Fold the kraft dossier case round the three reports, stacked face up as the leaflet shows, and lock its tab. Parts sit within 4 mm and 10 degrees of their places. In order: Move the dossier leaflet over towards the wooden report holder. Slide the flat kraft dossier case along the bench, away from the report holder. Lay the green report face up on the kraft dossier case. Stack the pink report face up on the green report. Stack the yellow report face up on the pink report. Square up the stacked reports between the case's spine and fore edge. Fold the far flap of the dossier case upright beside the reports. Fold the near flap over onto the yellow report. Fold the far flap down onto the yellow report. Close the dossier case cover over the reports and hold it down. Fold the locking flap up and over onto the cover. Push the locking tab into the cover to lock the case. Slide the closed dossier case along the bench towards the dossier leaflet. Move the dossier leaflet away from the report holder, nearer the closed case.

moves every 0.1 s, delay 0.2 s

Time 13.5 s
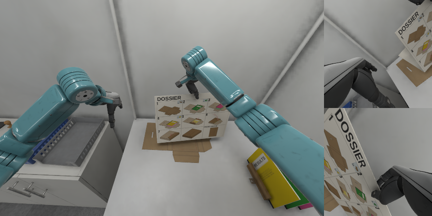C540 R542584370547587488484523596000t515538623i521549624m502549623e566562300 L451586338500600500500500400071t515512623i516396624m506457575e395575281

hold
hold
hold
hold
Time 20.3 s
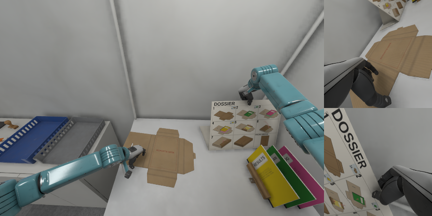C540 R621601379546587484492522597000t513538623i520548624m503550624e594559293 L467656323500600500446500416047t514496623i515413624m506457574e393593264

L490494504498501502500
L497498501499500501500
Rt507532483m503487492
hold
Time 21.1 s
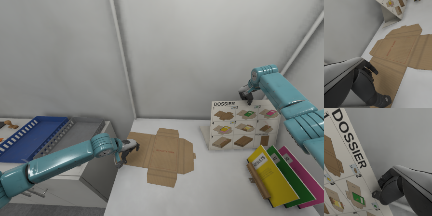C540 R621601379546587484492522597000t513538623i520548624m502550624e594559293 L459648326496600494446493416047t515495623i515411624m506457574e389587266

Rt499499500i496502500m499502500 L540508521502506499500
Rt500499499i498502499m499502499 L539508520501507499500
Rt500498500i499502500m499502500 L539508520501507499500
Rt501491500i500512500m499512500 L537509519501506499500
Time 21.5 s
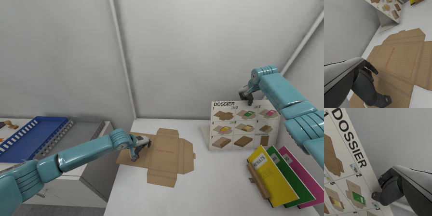C540 R621602379546587484492522597002t513535623i521551624m502553625e594559293 L475652335497600496438495422047t515495623i515411624m506457574e401591275

Rt502487501i500521500m501518500 L532511516501505500500
R499497501t502490501i500522500m502518499 L519514510501503500500
R499493501t501496501i500512500m503510500 L508517504
R499486502i501501501m502501501 L501516501
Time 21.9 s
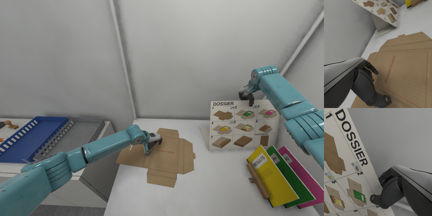C540 R621602379546587484492522597027t514525623i520567624m502567624e594559293 L489656342497600497432496427047t515495623i515411624m506457574e417592282

R500481502500501500500i501496501 L500511500
R501476497501503501500m500497501 L497506497
R502476490503506502500 L493505493500498500500
R504484481506511503500 L490505490499497501500
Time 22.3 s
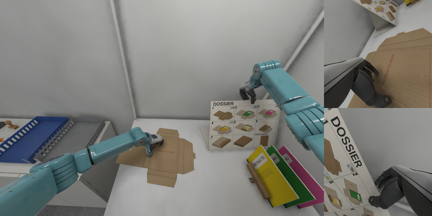C540 R621595380546587484493522597033t515523624i521572625m504572625e594556294 L491661343498600498431497427047t515495623i515412624m506457574e421594283

R505494474507514505500 L487504488499496501500
R506500471508516505500 L485504486499496501500
R505500471508517505500 L484504485499496502500i500505501
R504501471508517506500 L484504484498496502500i500506501
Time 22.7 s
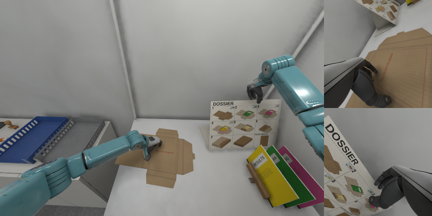C540 R622590371538591485508513599032t515523624i521570625m504570626e603561287 L487661340499600499434498425049t515495623i515407623m506457574e417595280

R505501472508516506500 L484504485498495501500i500507501
R505501472508516506500e520509473 L485504485498495501500i501508501
R505502471508517505500e519506473 L486504487499496502500
R505503471507517505500 L488504489499497502500t499500500i500508501
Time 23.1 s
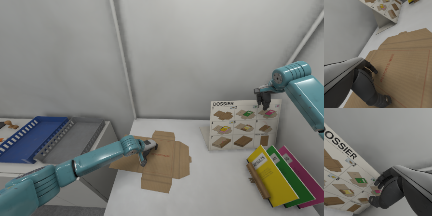C540 R624590359528595488530503595032t515523624i521570625m504570626e613568276 L482661334500600498439499421048t515495623i515408624m506457574e410597275

R505504471508516506500 L491504492i500507501
R505506471508516506500 L494500495i500507501
R505508471508517505500 L495494497
R504510471507517505500 L492484497498500501500e489490504
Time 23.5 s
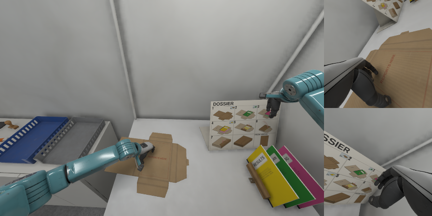C540 R626592348519598494550496587032t515523624i521570625m504570626e620571264 L479661331499600499441499419047t515495623i515411624m506457574e406598271

R504511471508516506500 L486474496498501501500i500498499
R505512471508516506500 L475476492498503501500t501501500i500495499
R505513470508517505500 L465483490499505501500i500495499
R504513470508517505500 L462489489498506501500
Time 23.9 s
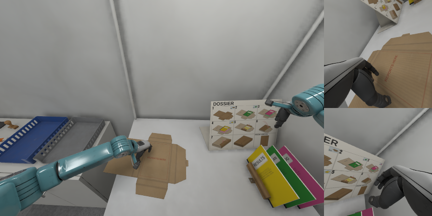C540 R627596335510599503572491569032t515523624i521570625m504570626e626572251 L474653329498600497440496420045t515495623i515415625m506457574e401594271

R504513470508516505500 L465491490498506501500
R504514471507516506500 L477494493
R504515470507517506500 L488497497499502501500
R505515470508517506500 L496500499
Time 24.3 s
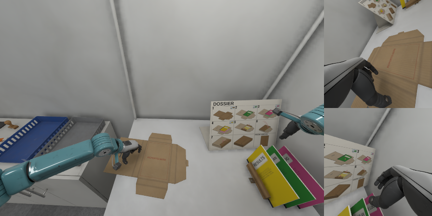C540 R629601323505599514587489549032t515523624i521570625m504570626e630570237 L459649324496600495434494425048t515496623i515411624m506457574e389586267

R505514470508517505500e491521471
R505514470507516505500
R504514470507516505500 L500500500
R504515470508517505500
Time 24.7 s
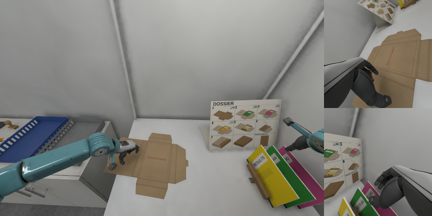C540 R631607310501597525596493525032t515523624i521570625m504570626e628576225 L457648324495600494434493426048t515496623i515411624m506457574e387584266

R504516471508516504500
R503518478505512503500
R502520486503508502500e489509484
R501515493502504501500
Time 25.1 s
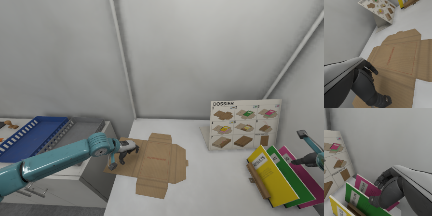C540 R633613299501594535600498502032t515523624i521570625m504570626e620587213 L457648324495600494434493425048t515496623i515411624m506457574e387584266

R500509497501502501500
R500504499
hold
hold
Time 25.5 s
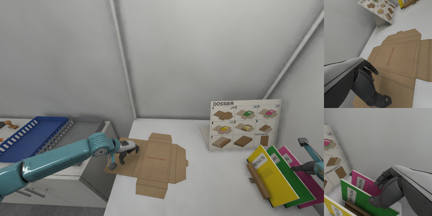C540 R633618296502593538600500496032t515523624i521570625m504570626e617590208 L457648324495600494434493425048t515496623i515411624m506457574e387584266

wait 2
L500501500
R500501500e498496499 Le501495500
Re497493498 Le502492499
Re497490498 Le504491498
Re497490498 Le504492498
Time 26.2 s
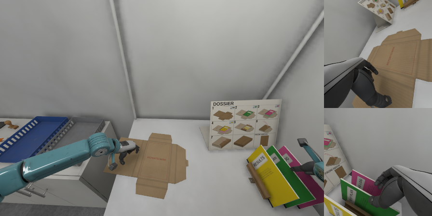C540 R633619296501593537600500496032t515523624i521570625m504570626e616590207 L457649324495600494434493425048t515496623i515411624m506457574e387584266

Re496488498 L500501500e505490498
Re496487498 Le506489497
Re495485498 Le507488497
Re495485498 Le507487498
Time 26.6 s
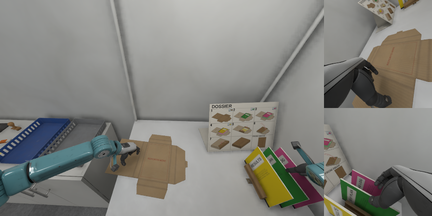C540 R633625297502593537600500496032t515523624i521570625m504570626e615592208 L457655325495600494434493425048t515496623i515411624m506457574e389586266

Re495485498 Le507487498
Re495486499 Le508487498
Re494486499 Le508487498
Re494485499 Le508487499
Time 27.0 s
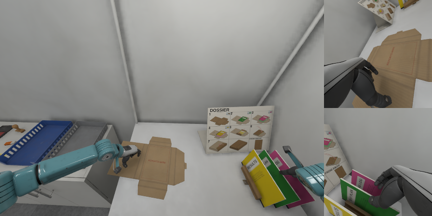C540 R633634298501593537600500496032t515523624i521570625m504570626e613594208 L457664326495600494434493426048t515496623i515411624m506457574e392590267

Re494485500 Le509487499
R500500500e494485500 L500500500e509486499
Re494485501 Le510486499
Re495486501 Le509487500
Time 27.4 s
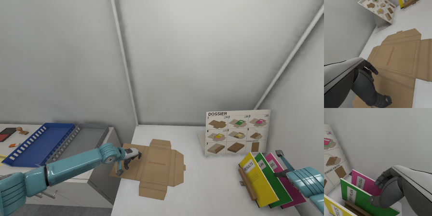C540 R633643299501593537600500496032t515523624i521570625m504570626e611597209 L457672327495600494434493425048t515496623i515411624m506457574e395593268

Re496488501 L500499500e508489500
Re497491501 Le506492500
R500499500e497493500 Le504494500
Re498496500
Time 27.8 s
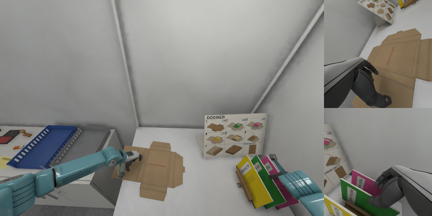C540 R633651300501593537600500496032t515523624i521570625m504570626e608599210 L457680328495600494434493426048t515496623i515411624m506457574e399595268

hold
hold
R500501500m500499500
R499507498t500504500i500496500m500495500
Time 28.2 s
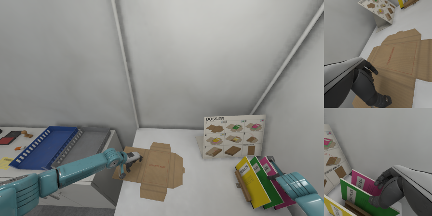C540 R633654300501593537600500496032t515523624i521570625m504570626e608600210 L457683328495600494434493425048t515496623i515411624m506457574e401596269

R498515497m500495500
R499520497t500504500i500495500m500494500
R499519499t500504500i500495500m500494500
R500511500t500504500i500495500m500494500
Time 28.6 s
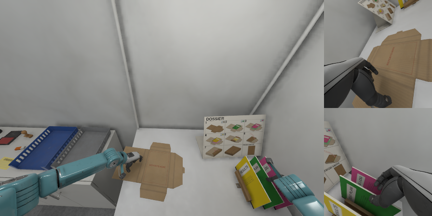C540 R633658300502593537600500496025t515527624i521567625m504566626e606601210 L457683328495600494434493425048t515496623i515411624m506457574e401596269

Rt500504500i500495500m500494500
Rt500504500i500495500m500494500
Rt500504500i500495500m500494499
Rt500504500i500495500m500494499
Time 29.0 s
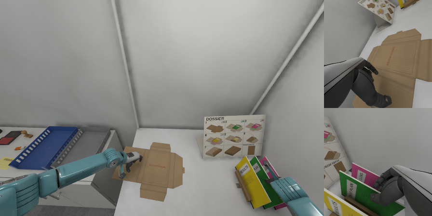C540 R633662300502593538600500496015t515531624i521562625m504559626e604602211 L457683328495600494434493425048t515496623i515411624m506457574e401596269

Rt500504500i500495500m500495500
Rt500504500i500495500
Rt500501500i500496500m500499500
R500501500t501514495i499492496m500495497
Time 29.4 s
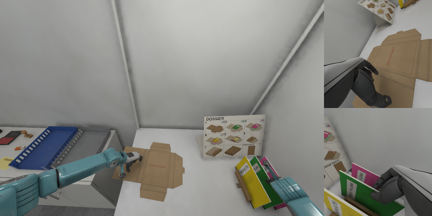C540 R633662300501593538600500496004t515535624i521555626m504552626e604602211 L457683328495600494434493425048t515496623i515411624m506457574e401596269

Rt503527487i498484491m501491494
Rt505537480i498478487m501487492
R500498500t505534481
R500491500m500486492
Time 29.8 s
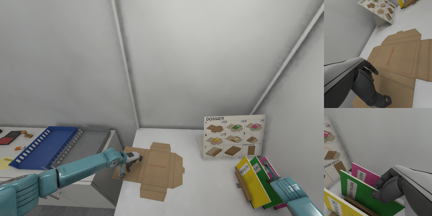C540 R633662299501593537600500496000t515538623i519552624m505552625e604603211 L457683328495600494434493425048t515496623i515411624m506457574e401596269

R500482500t505534482e507493499
R500474500m500486492e510491498
R500468501e510490498
R499461500e511489498
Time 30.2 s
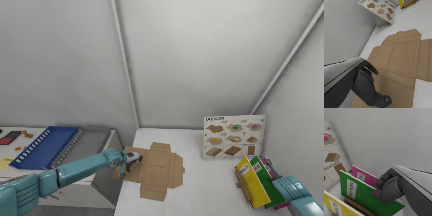C540 R633657299502593537600500496000t516539623i520551624m507552625e606602210 L457683328495600494434493425048t515496623i515411624m506457574e401596269

R500453500e513487500
R500450500e513488502
R500451500e513488504
R500457500e512489505
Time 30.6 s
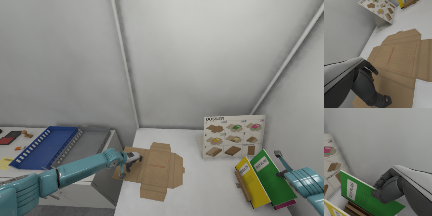C540 R633640300502593538600500496000t516539623i520552624m506552625e610597209 L457683328495600494434493425048t515496623i515411624m506457574e401596269

R500463500e509491506
R500473500e506494506
R500482501e505496505
R500491501
